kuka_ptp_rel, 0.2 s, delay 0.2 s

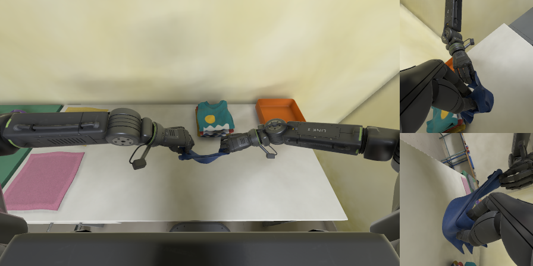R joints 76 56 -111 106 -28 30 53, 422 -100 893, 30 45 -84, -41 86 31, 0, tips 12 31 105, 21 39 104, 2 39 106, -10 38 102, -22 45 90. L joints 84 57 -99 137 68 -36 11, 356 44 998, 7 -17 -98, -24 95 -18, 2, tips 10 -28 106, 14 -42 105, 4 -43 105, -11 -39 103, -23 -40 92. Torso joints 761. Base. Head 0 54. Camera 126 -1 1422, 58 0 -81, 0 -100 0

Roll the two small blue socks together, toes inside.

R: PTP_REL {A1 3.88, A2 -1.63, A3 -3.98, A4 1.13, A5 -5.27, A6 -1.72, A7 0.81}
L: PTP_REL {A1 -3.76, A2 -0.16, A3 0.59, A4 0.69, A5 -7.01, A6 -0.56, A7 4.63}
L: GRIP(0.0)
SET_torso({t1 0.8})
